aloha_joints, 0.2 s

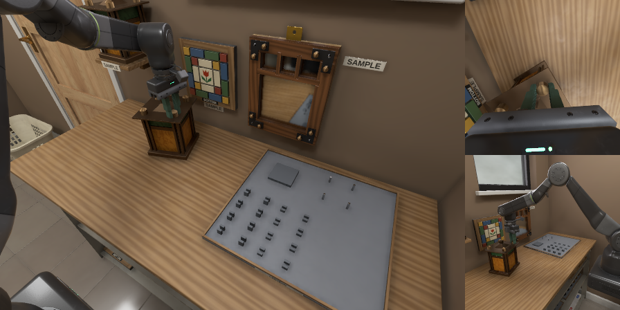R joints -22 52 58 0 70 120, 669 181 193, 0 0 -100, -99 13 0, 24. Torso joints 521. Base. Camera 187 -341 596, 64 40 -66, 51 -86 -3
[-0.392, 0.908, 1.009, -0.002, 1.224, 2.098, 0.22, 0.521, 0.000, 0.000, 0.000]

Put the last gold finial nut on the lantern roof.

[-0.393, 0.906, 1.016, -0.004, 1.211, 2.623, 0.00, 0.521, 0.000, 0.000, 0.000]
